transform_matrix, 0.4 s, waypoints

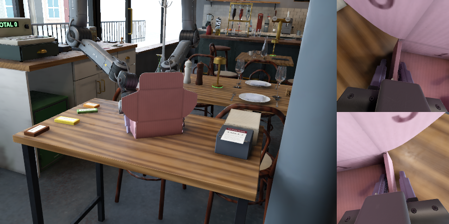R 432 -28 841, 52 9 -85, 16 -99 0, 30. L 397 164 843, 54 9 -84, 17 -99 1, 30. Camera 1486 -93 1305, -92 18 -34, 17 98 5
right matrix: 0.837 0.162 0.523 0.432 0.136 -0.987 0.088 -0.028 0.531 -0.003 -0.848 0.841; gripper: 0.030
left matrix: 0.826 0.172 0.536 0.397 0.148 -0.985 0.088 0.164 0.543 0.007 -0.839 0.843; gripper: 0.030

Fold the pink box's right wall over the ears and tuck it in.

right matrix: 0.819 0.159 0.551 0.411 0.132 -0.987 0.088 -0.032 0.558 0.000 -0.830 0.897
left matrix: 0.818 0.170 0.550 0.375 0.142 -0.985 0.094 0.161 0.558 0.002 -0.830 0.905
